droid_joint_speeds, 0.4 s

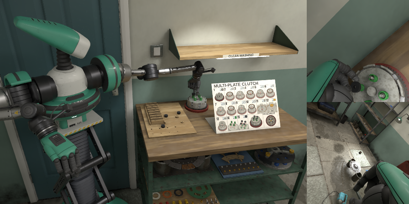R joints 112 71 -98 125 69 -63 48, 485 -202 278, 13 2 -99, 97 21 13, 5, tips 15 32 125, 16 61 126, 7 43 74, -10 40 66, -21 39 59. L joints -12 74 43 38 34 -91 83, 126 852 113, 16 -13 -98, 80 -56 21, 29, tips 15 -18 125, 15 -81 126, 7 -44 74, -10 -40 66, -21 -39 60. Torso joints 314. Base. Camera 1076 -389 801, -67 59 -44, 66 75 0

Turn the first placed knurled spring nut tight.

[0.00, 0.00, 0.00, 0.00, 0.00, 0.00, 0.00, 0.95, 0.000, 0.000, 0.000, 0.000, 0.000, 0.000, 0.000, 0.000, 0.000, 0.000, 0.000, 0.000, 0.000, 0.000, 0.000, 0.26, 0.10, -0.36, -0.10, 0.11, 0.00, 0.04, 0.74, 0.000, 0.000, 0.000, -0.001, 0.009, -0.002, 0.000, 0.000, 0.000, 0.000, 0.000, 0.000, 0.000, 0.000, 0.000, 0.000, 0.000, 0.000, 0.000]
